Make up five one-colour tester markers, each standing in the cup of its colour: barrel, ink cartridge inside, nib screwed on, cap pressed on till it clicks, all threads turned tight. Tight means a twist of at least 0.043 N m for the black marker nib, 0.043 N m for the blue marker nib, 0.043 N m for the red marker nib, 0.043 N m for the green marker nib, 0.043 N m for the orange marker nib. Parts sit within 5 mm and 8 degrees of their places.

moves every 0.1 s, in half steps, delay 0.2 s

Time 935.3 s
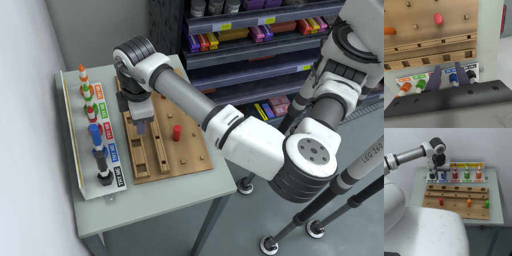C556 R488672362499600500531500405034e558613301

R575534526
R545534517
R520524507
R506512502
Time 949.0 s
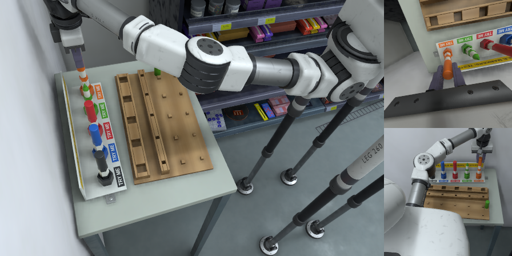C556 R438665405500600500531500405021e515615358

R500526500
R500520500
R500520500
R498526499
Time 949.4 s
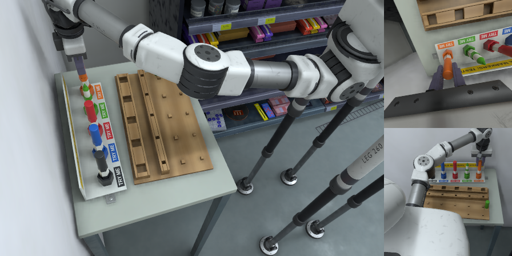C556 R439670405500600500531500405021e515617357

R498526499
hold
hold
hold
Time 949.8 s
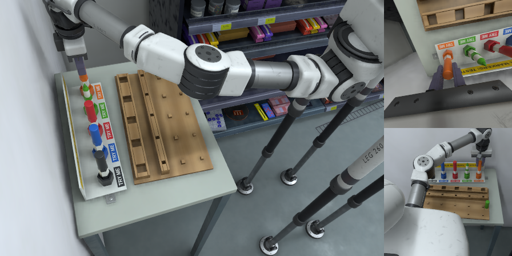C556 R439670405500600500531501405021e515617357

R498514499498500499513
R498504499
R498502499
hold
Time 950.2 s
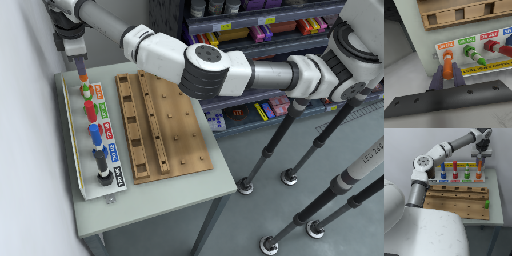C556 R439670405500600500531500405021e515617358

hold
hold
hold
hold
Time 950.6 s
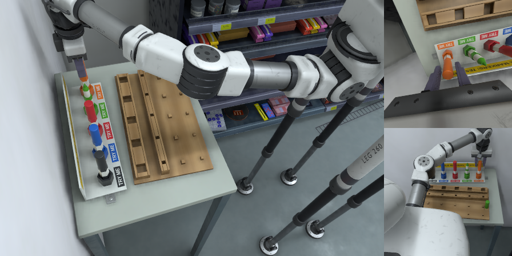C556 R439671405500600500531500405034e515617358

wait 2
R500484500
R503466502
R513438506
R525422513
